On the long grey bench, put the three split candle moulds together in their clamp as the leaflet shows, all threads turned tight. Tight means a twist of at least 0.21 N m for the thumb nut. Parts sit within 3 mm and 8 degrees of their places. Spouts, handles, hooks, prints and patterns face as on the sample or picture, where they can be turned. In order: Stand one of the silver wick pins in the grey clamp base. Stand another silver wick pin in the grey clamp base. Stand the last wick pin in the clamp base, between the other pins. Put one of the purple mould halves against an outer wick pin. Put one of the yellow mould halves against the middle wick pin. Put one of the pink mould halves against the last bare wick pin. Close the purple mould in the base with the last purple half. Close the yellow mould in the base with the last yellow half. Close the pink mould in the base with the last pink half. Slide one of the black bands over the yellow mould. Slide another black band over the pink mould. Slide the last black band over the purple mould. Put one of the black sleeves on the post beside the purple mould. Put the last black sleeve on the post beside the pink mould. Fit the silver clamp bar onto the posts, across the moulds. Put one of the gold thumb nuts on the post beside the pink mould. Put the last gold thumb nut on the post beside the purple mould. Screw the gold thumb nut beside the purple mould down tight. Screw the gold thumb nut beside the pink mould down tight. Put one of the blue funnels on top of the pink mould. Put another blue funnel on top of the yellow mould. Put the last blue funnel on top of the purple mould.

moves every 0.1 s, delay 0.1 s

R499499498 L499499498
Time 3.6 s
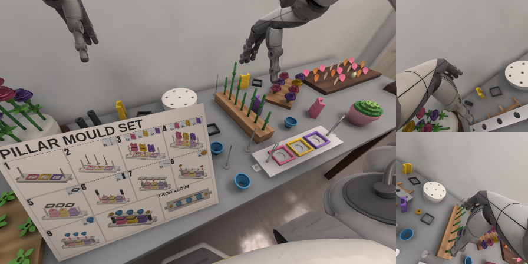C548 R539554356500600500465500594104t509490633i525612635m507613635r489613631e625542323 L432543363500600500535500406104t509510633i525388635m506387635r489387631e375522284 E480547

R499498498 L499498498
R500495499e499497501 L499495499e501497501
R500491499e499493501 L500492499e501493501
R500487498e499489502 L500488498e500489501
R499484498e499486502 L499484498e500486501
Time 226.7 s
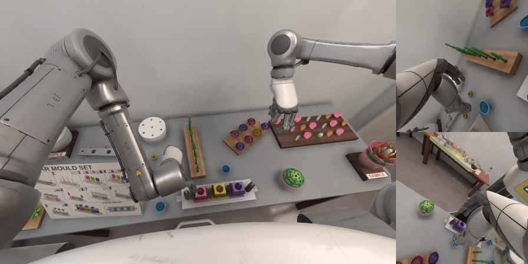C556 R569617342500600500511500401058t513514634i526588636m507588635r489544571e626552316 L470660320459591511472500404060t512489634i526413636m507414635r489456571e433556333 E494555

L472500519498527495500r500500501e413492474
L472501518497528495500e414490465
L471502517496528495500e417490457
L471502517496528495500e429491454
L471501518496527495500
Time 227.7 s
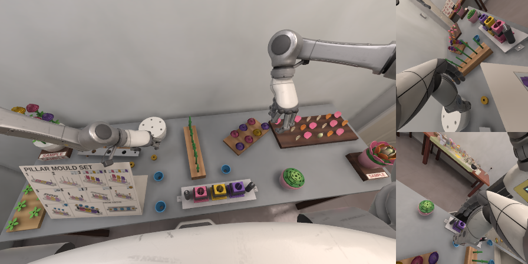C556 R570617342500600500511500401058t513514634i526588636m507588635r489544571e627552316 L444662339494597523403500477056t513485634i526414636m507413635r489457572e366553297 E494555

L467504513494526499500
L470505512494527500500
L472506512494527501500e514510518
L472506511494527502500
L471506510495528503500
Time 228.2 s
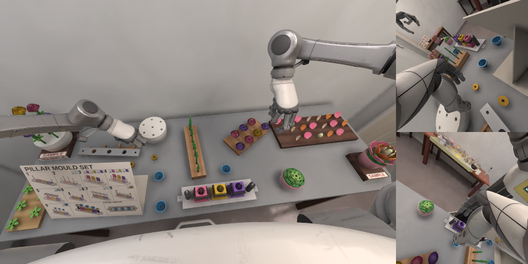C556 R570616342500600500511500401058t513514634i526588636m507588635r489544571e628552317 L427665346504599513404500527056t513485634i526414636m507413635r489457572e363567291 E494555

L470507508495528503500
L470508507495527504500
L470509506496527505500
L469510506496528506500
L469511505497528506500
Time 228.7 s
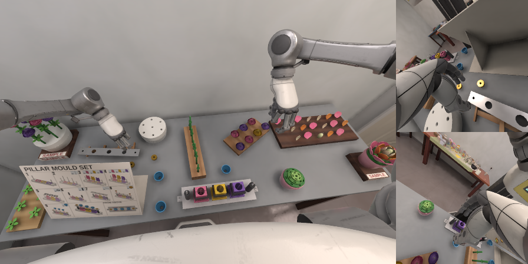C556 R570616342500600500511500401058t513514634i526588636m507588635r489544571e628552316 L410670350504600502430501571056t513485634i526414636m507413635r489457572e374572302 E494555

L469512504497528506500
L468514503498528507500
L468516502499528507500
L469519500500527507500
L471523500500525507500
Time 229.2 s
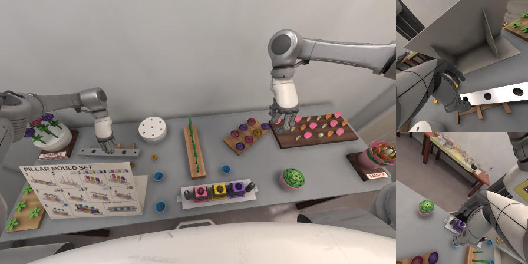C556 R570616342500600500511500401058t513514634i526588636m507588635r489544571e627552316 L392677351495600498474501597056t513485634i526414636m507413635r489457572e386577311 E494555

L478523500500518506500
L488519500501511504500
L496511499
L499504499
hold
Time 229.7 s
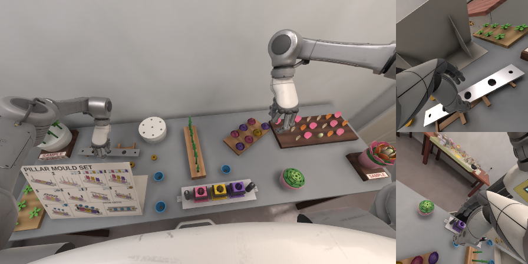C556 R570616342500600500511500401058t513514634i526588636m507588635r489544571e627552316 L382688351488599500502501600056t513485634i526414636m507413635r489457572e392584313 E494555

hold
hold
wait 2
L501498498
hold
hold
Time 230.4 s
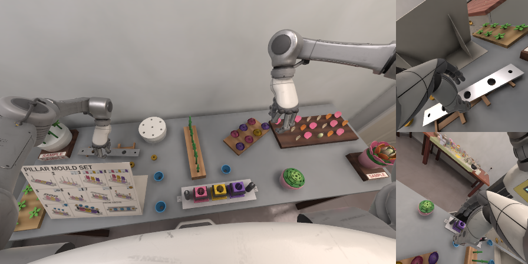C556 R570616342500600500511500401058t513514634i526588636m507588635r489544571e627552316 L382688352488599500502500600056t513485634i526414636m507413635r489457572e393584313 E494555

hold
L502508499
L502517499500501500500
L502519498
L501516498
L500509498
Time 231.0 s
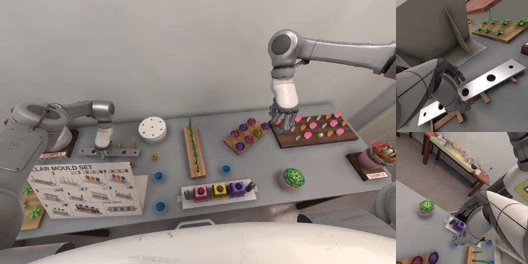C556 R570616342500600500511500401058t513514634i526588636m507588635r489544571e627552316 L383694352488599500503500600056t513485634i526414636m507413635r489457572e397591313 E494555

hold
L500499498
L500499498500500500500
hold
hold
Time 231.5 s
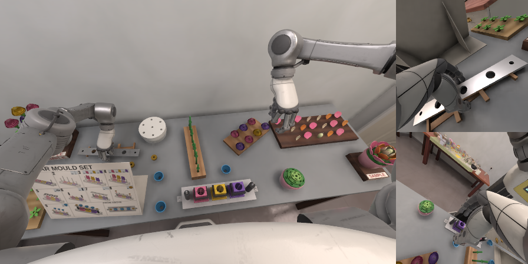C556 R570616342500600500511500401058t513514634i526588636m507588635r489544571e627552316 L383697352488599500503500600056t513485634i526414636m507413635r489457572e400594313 E494555

hold
hold
L500498497
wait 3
Lt501496500i500504500m500503500
Lt501495500i500505500m500505500
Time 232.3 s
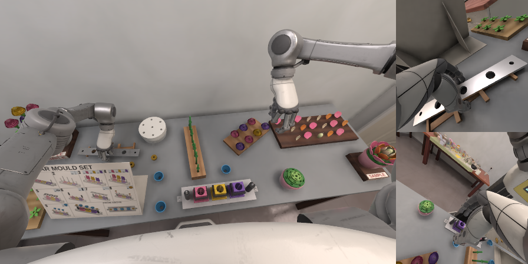C556 R570616342500600500511500401058t513514634i526588636m507588635r489544571e627552316 L383697352488599500503500600056t513485634i526414636m507413635r489457572e400594312 E494555

Lt501495500i500505500m500505500
Lt501495500i500506500m500505500
Lt501496500i500506500m500505500
Lt501496500i500506500m500505500
Lt501496500i500503500m500505500
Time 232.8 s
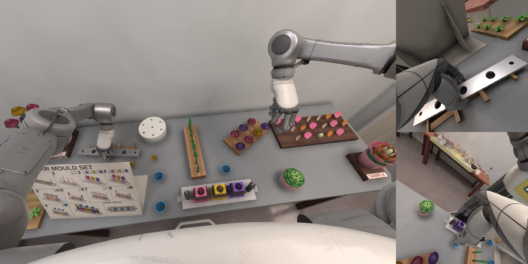C556 R570616342500600500511500401058t513514634i526588636m507588635r489544571e627552316 L383697352488599500503500600041t514478634i526422636m507420635r489457572e400594312 E494555

Lt500500499i500501500m500505500
Lt501493499i499505499m500502499r500500499
Lt502480495i499511497m500507497r500500497
Lt503469491i498515496m500512495
Lt503467490i498516496m500514495r500500497
Lt503468490r500500497
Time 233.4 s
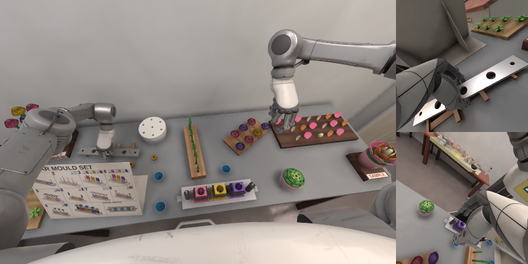C556 R570616342500600500511500401058t513514634i526588636m507588635r489544571e627552316 L383697352488599500503500600037t514477634i526424635m507424635r489457569e400594312 E494555

Lt503469490i498517495m499514495r500500497
Lt503469490r500500497
Lt503469490r500500497
Lt503469490r500499497
Lt503469490r500499497
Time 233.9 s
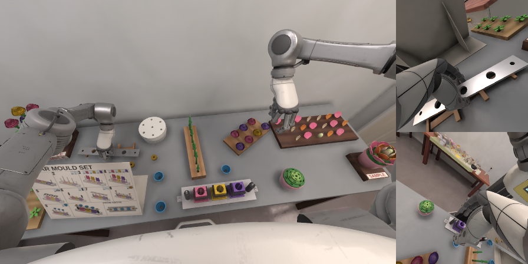C556 R570616342500600500511500401058t513514634i526588636m507588635r489544571e627552316 L383697352488599500503500600036t514476634i526424635m507424635r489457565e400594312 E494555

L501493497t503469490r500499497
L501486497t503469490r500499498
L502474499t503469490
L507461500t503469490r500498499
L515454501t502469490
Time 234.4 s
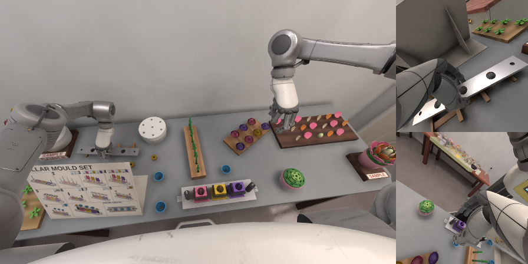C556 R570616342500600500511500401058t513514634i526588636m507588635r489544571e628552316 L383692351488599500503500600036t514476634i526424635m507424635r489455561e395587313 E494555

L525452503t502469490e494461510
L534455505499499499500t502469490e502466510
L540459506499498499500t502469490e507474510
L545465505t502469490e512482512
L548470504499498500500t502469490e516484511
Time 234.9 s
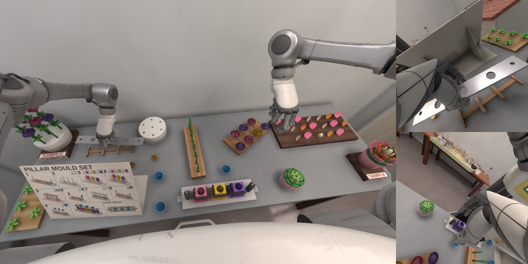C556 R570616342500600500511500401058t513514634i526588636m507588635r489544571e627552316 L397669354488599500502500600036t514476634i526424635m507424635r489453560e390567317 E494555

L550474502t502469490
L551476500500499500500t502469490
L552479498500498499500t502469490
L553481497t502469490
L553483494t502469490
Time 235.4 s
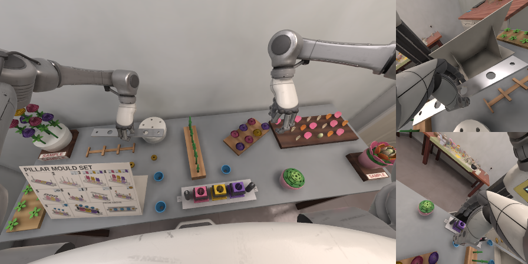C556 R570617342500600500511500401058t513514634i526588636m507588635r489544571e627552316 L424656355488599500499500600036t514476634i526424635m507424635r489453560e398559322 E494555

L553485492500498500500t502469490
L553488489t502469490
L553489486500498499500t502469490e527499511
L552491483t502469490e526500509
L551492480500498499500t502469490e527502509
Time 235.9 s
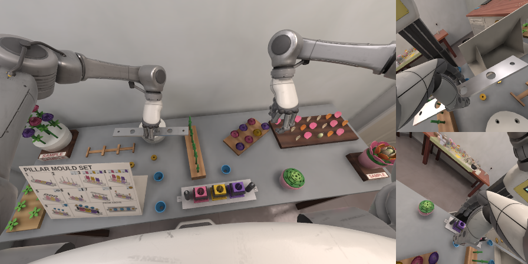C556 R570616342500600500511500401058t513514634i526588636m507588635r489544571e627552316 L453649351487599500497500600036t514476634i526424635m507424635r489453560e410556328 E494555

L550494477t502469490e528502508
L549495475499498499500t502469490
L548496473t502469491
L547498470500498499500t502469491
L544500468t502469490
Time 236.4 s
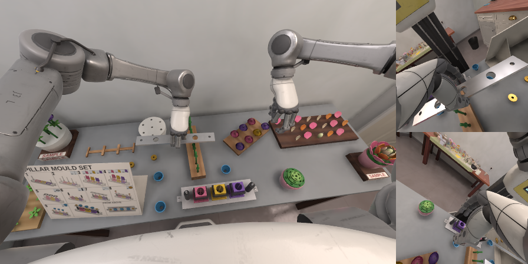C556 R570616342500600500511500401058t513514634i526588636m507588635r489544571e627552316 L480646339488599498494501600036t514476634i526424635m507424635r489453560e424556331 E494555

L543502466500498500500t502469490
L542503464t502469490
L540505462500499499500t502469490
L538507460500498499500t501469490
L536510460t501469490
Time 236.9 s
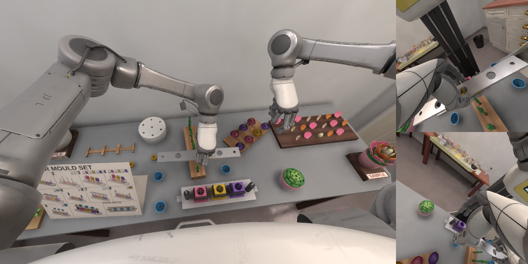C556 R569616342500600500511500401058t513514634i526588636m507588635r489544571e627552316 L504648321487599499491500600036t514476634i526424635m507424635r489453560e439560333 E494555

L533513461500499499500t501469490
L528516464500499499500t501469490
L522519469t501469490
L515522477500499499500t501469490
L509522485t501469490
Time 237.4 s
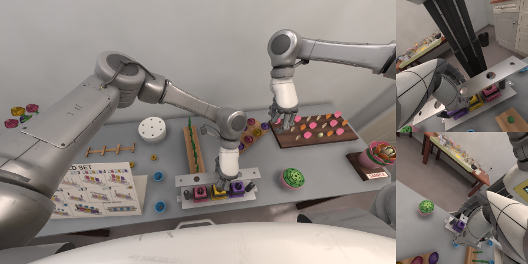C556 R569616342500600500511500401058t513514634i526588636m507588635r489544571e626552316 L521657302487599498489500599036t514476634i526424635m507424635r489453560e453568331 E494555

L503520493t501469490
L500514497t501469490
L499506499t501469490
Lt501469490
Lt501469490
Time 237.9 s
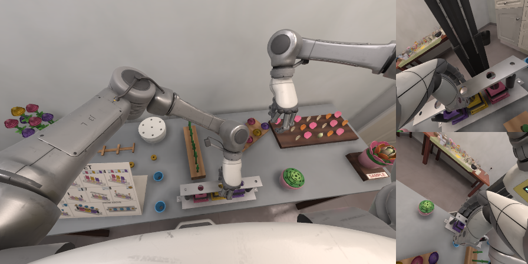C556 R569616342500600500511500401058t513514634i526588636m507588635r489544571e626552316 L524666299488599498488501599036t514476634i526424635m507424635r489453560e457575329 E494555

Lt501469490
Lt501469491i499516496
Lt501469491
L498498500t501469490
Lt501469490
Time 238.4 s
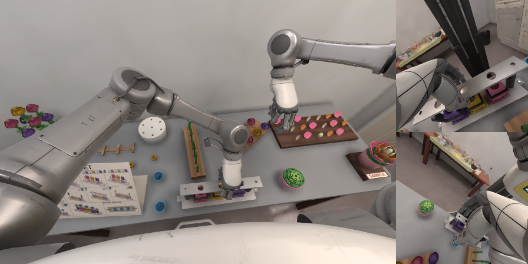C556 R569616342500600500511500401058t513514634i526588636m507588635r489544571e626552316 L523666299488599498488500599036t514476634i527425636m507424635r489453560e457575329 E494555

Lt501469490
Lt501469490
Lt501469490
L499499499t501469490
L499503499500499500500t501469490
L500506498500498501500t501469490
L500507498501498501500t501469490
L500507499t501469490
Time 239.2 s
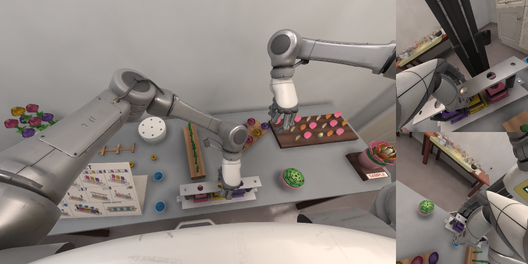C556 R569616342500600500511500401058t513514634i526588636m507588635r489544571e626552316 L523668299487599498487501599036t514476634i527424636m507424635r489453560e457577328 E494555

L499507499t501469490
L499507499t501469490
L499508499t501469490
L499510498t501469490
L499512499t501469490
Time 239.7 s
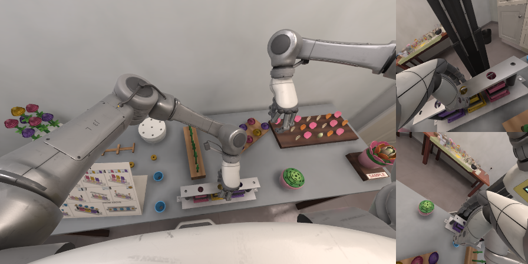C556 R569616342500600500511500401058t513514634i526588636m507588635r489544571e626552316 L524673299487599498486500599036t514476634i527424636m507424635r489453560e458580327 E494555

L499512499t501469490
L499507498t501469490
Lt501469490
Lt501469490
Lt501469490
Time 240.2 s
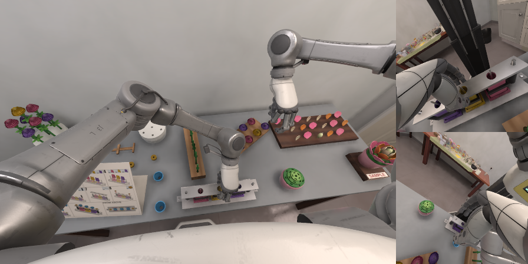C556 R569616342500600500511500401058t513514634i526588636m507588635r489544571e626552316 L524677299487599498486500599036t514476634i527424636m507424635r489453560e459583326 E494555

L499500499t501476494i498513497m499511497
Lt500492499i499504499m500504499
Lt500501500i500499500m500499500
hold
Li500499500m500499500
Lt500500499i500499500m500499500
Lt500502500i500497500m500497500
Lt499506500i500493500m500493500r500501503
Lt499505500i499494500r500501506
L499499499t500503500i499497500m500497500
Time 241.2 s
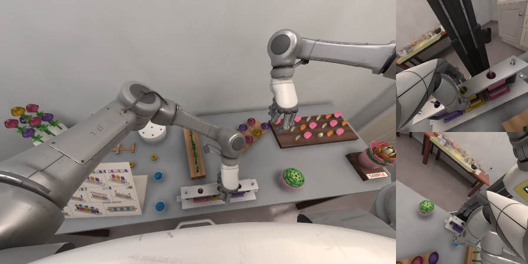C556 R569616342500600500511500401058t513514634i526588636m507588635r489544571e626552316 L523678299487599498486500599045t514480634i527419636m507419635r489454561e459583326 E494555

Lt500499500r500501506
Lt500499500m500501500r500502505
Lr500502504
hold
L499498499r500500501
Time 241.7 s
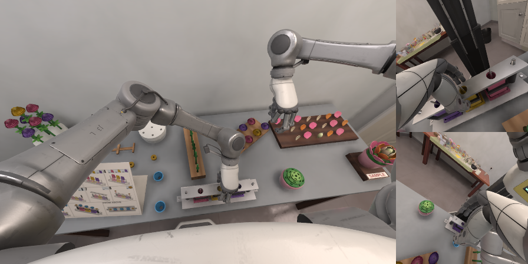C556 R569616342500600500511500401058t513514634i526588636m507588635r489544571e626552316 L523678299487599498486500599050t513482634i526416636m507416635r489456570e459583326 E494555

L499494499r500500501
L499487499
L498476499500499500500
L494468500500498500500
L479468506500493500500
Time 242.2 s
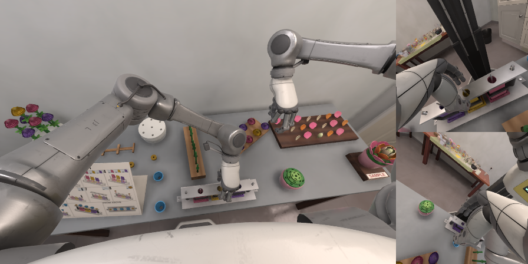C556 R569616342500600500511500401058t513514634i526588636m507588635r489544571e626552316 L523670299487599499485499599050t513482634i526416636m507416635r489457571e457579327 E494555

L463473511499487500500
L452483514499483500500
L447493516499482500500
L447501516499482500500
L447505516500482500500
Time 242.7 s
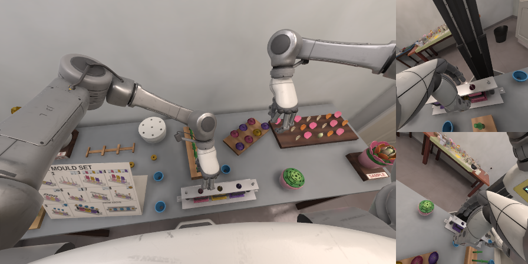C556 R569616342500600500511500401058t513514634i526588636m507588635r489544571e627552316 L502661306488599495460500591050t513482634i526416636m507416635r489457571e432569331 E494555

L448507515500482500500
L448509515500481500500
L448510516500482500500
L448511516500482500500
L448513515500482500500
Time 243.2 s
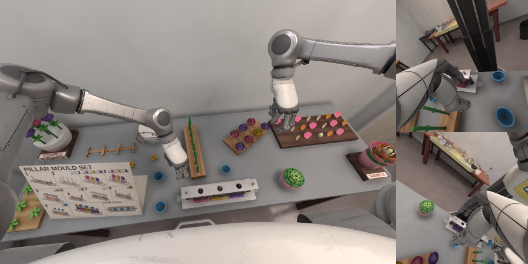C556 R570616342500600500511500401058t513514634i526588636m507588635r489544571e627552316 L474665315491599491431500572050t513482634i526416636m507416635r489457571e399568322 E494555

L449514515500482501500
L449515516500482501500
L449516516501482500500
L450516515501483500500
L451517515501483500500
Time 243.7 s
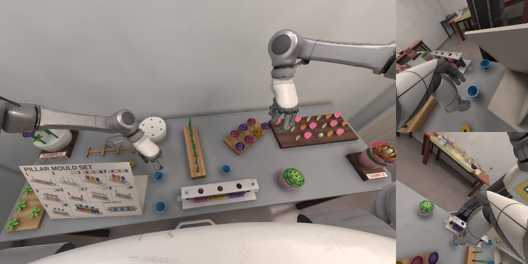C556 R570616342500600500511500401058t513514634i526588636m507588635r489544571e627552316 L447674324495599488411501545050t513482634i526416636m507416635r489457571e377571306 E494555

L451518515501483500500e482508478
L452519514501483500500e485510479
L455520513500484501500e489516480
L460520512500486501500e494517485
L471517509501489500500
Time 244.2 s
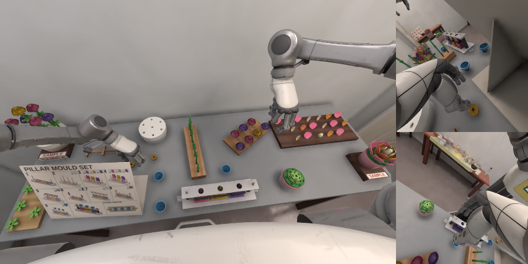C556 R570616342500600500511500401058t513514634i526588636m507588635r489544571e627552316 L422684332498599487401500516050t513482634i526416636m507416635r489457571e367577293 E494555

L482513505501493500500
L493507502
L499502500
L501499499501500501500
hold
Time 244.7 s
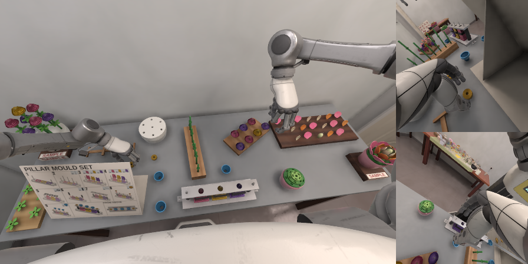C556 R570616342500600500511500401058t513514634i526588636m507588635r489544571e627552316 L415689335500599487400501507050t513482634i526416636m507416635r489457571e366581289 E494555

hold
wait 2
L501499499
L502499499
hold
hold
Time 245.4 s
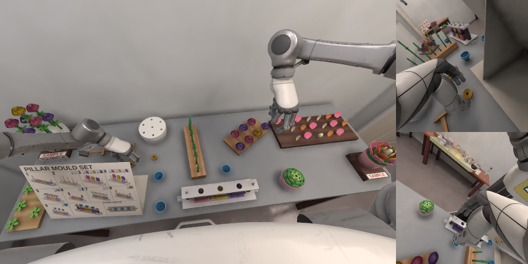C556 R570616342500600500511500401058t513514634i526588636m507588635r489544571e627552316 L415689335499599488400500507050t513482634i526416636m507416635r489457571e366581289 E494555

hold
L501508499
L501516500
L501518500
L500515499
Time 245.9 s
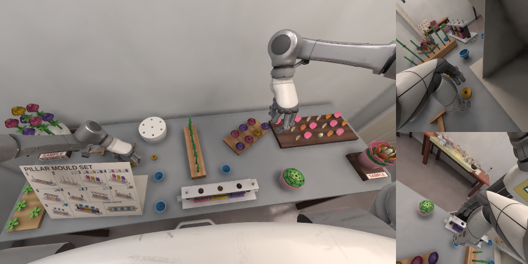C556 R570616342500600500511500401058t513514634i526588636m507588635r489544571e627552316 L416694335499599487400500507050t513482634i526416636m507416635r489457571e368584290 E494555

L500509499
hold
hold
hold
Lt500497500i500504500m500503500
Lt501496500i500506500m500505500
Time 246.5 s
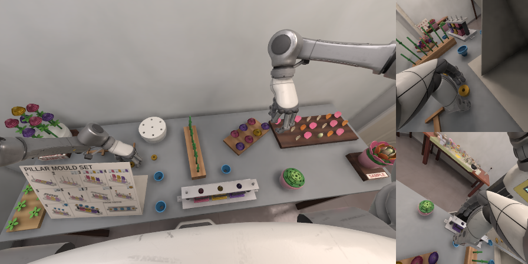C556 R570616342500600500511500401058t513514634i526588636m507588635r489544571e627552316 L416697335499599488400500507050t513482634i526416636m507416635r489457571e369588290 E494555

Li500506500
Lt501496500i500506500m500505500
Li500506499m500505500
Lt500497500i500506499m500505500
Lt500497500i500505500m500505500
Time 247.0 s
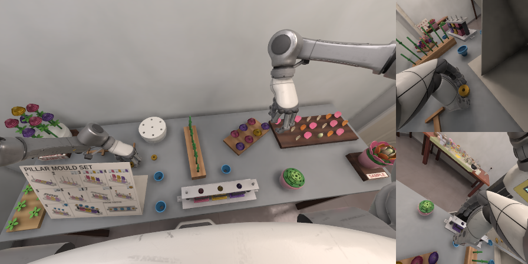C556 R570616342500600500511500401058t513514634i526588636m507588635r489544571e627552316 L416697335499599488400500507036t514477634i526426635m507424635r489457571e369588290 E494555

Lt500497500m500505500
Lt501497500i500504500m500505500
Lt501496500i500505500m500505500
Li500505500m500505500
Lt500501500i499500500m500501500
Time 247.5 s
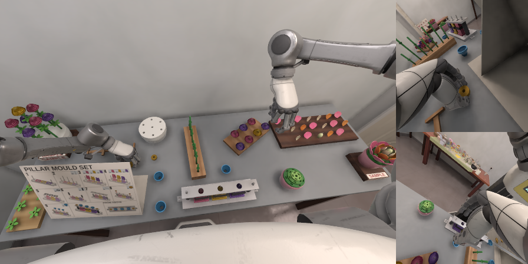C556 R570616342500600500511500401058t513514634i526588636m507588635r489544571e627552316 L416697335499599488400500507026t515473634i526432636m507431635r489457571e369588290 E494555

Lt500496499i499501499m500501499r500500499
Lt501491498i499502498m500503498r500500497
Lt501487498i499505499m499504498
Lt501489498r500500497
Lt500490498m500505498r500500497
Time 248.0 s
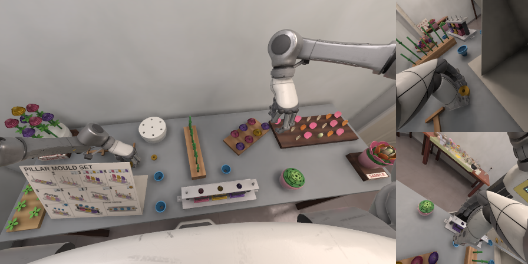C556 R570616342500600500511500401058t513514634i526588636m507588635r489544571e627552316 L416697335499599488400500507024t515472634i525432635m507431635r489457569e369588290 E494555

Lt500490498i500506498m500506498r500500497
Lt500490498r500500497
Lt500490498r500499497
Lt500489498r500499497
Lt500489498r500499497
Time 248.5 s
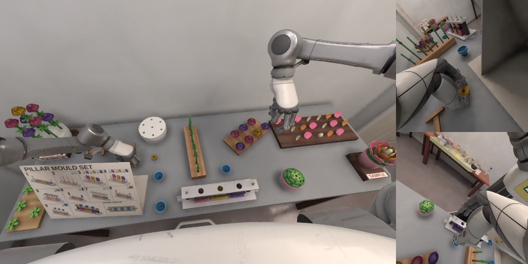C556 R570616342500600500511500401058t513514634i526588636m507588635r489544571e627552316 L416697335499599488400500507023t515472634i526433635m507432635r489456564e369588290 E494555

L500495499t500489497i499504499
L501487499t500489497r500499498
L508479501500498500500t500489497
L520473506500495500500t500490498i499505499r500499499
L532471510500490500500t500490498r500499499
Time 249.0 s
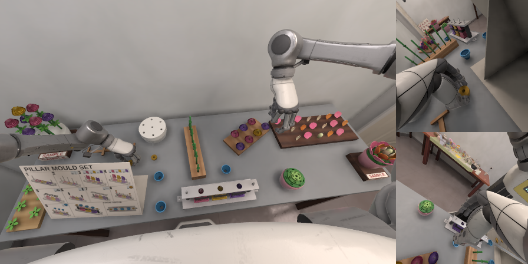C556 R570616342500600500511500401058t513514634i526588636m507588635r489544571e628552316 L418691336499599488400500505023t515472634i526433635m507432635r489455561e368584290 E494555

L542472511500487500500t500490497
L547474510500485499500t500489497
L549475508500484499500t500489497
L550476503500483499500t500490498
L550476498500481499500t499490498
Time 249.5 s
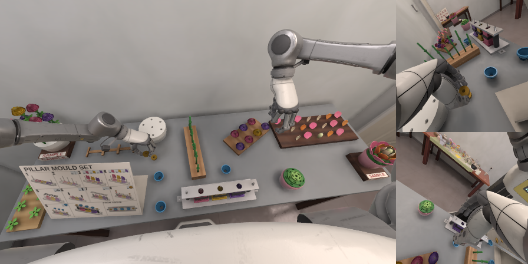C556 R570616342500600500511500401058t513514634i526588636m507588635r489544571e627552316 L442677341502599488402500479023t515472634i526433636m507432635r489454560e369575296 E494555

L550477492500480500500t499490498
L549478485500479500500t499489497
L547479478500479499500t499489497m500505498
L544480472501479499500t499489497e543463537
L539482465501479500500t499490498e542475532
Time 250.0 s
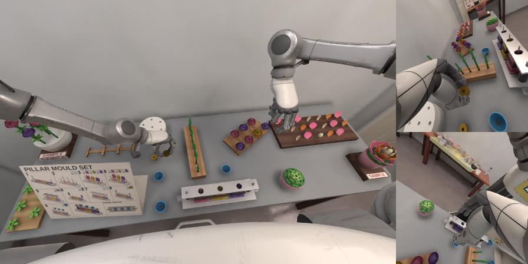C556 R570616342500600500511500401058t513514634i526588636m507588635r489544571e627552316 L468666334507599489417500444023t515472634i526433636m507432635r489454560e381557312 E494555

L533484459500479500500t499490498e531496520
L528487454500480500500t499490498e516523508
L523491451501481500500t499489498e506543501
L518495451501483500500t499489498e503557495
L515498453500485500500t499489497e505561492
